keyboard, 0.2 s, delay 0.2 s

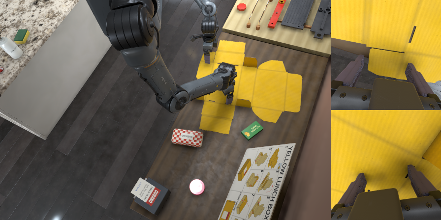R 107 1200 684, 0 100 0, 34 0 -94, 94. L 48 1194 949, -1 100 -6, -27 -6 -96, 94. Base. Camera 2015, -15 88 45, 99 17 0

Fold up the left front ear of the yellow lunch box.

L> a2 s6
